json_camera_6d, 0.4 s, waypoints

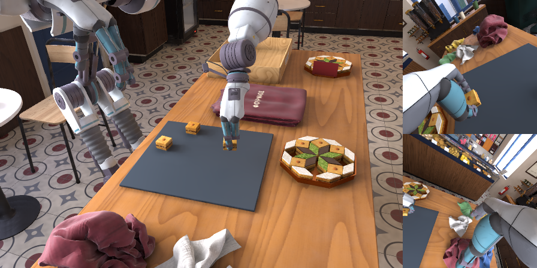R -198 -127 667, 5 84 54, 79 30 -53, 119, tips 21 -14 152, 30 130 154, 6 130 155. L 88 16 1012, 6 84 55, 9 -55 83, 21, tips 22 -29 153, 23 -86 155, 9 -55 82. Base. Camera 652, -5 -84 -54
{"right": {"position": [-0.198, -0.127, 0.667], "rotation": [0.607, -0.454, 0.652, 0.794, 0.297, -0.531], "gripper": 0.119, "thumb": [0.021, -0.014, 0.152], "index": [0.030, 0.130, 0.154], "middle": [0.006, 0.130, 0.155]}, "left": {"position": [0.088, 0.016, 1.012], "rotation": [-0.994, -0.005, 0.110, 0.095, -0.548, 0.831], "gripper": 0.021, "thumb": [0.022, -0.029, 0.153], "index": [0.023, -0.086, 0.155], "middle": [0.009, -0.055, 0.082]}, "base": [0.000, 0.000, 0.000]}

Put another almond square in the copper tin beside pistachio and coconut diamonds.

{"right": {"position": [-0.198, -0.127, 0.668], "rotation": [0.607, -0.454, 0.652, 0.793, 0.299, -0.531], "gripper": 0.119, "thumb": [0.021, -0.014, 0.152], "index": [0.030, 0.130, 0.154], "middle": [0.006, 0.130, 0.155]}, "left": {"position": [0.238, 0.025, 0.992], "rotation": [-0.990, 0.117, -0.074, -0.126, -0.540, 0.832], "gripper": 0.006, "thumb": [0.022, -0.035, 0.152], "index": [0.024, -0.079, 0.154], "middle": [0.009, -0.055, 0.082]}, "base": [0.000, 0.000, 0.000]}
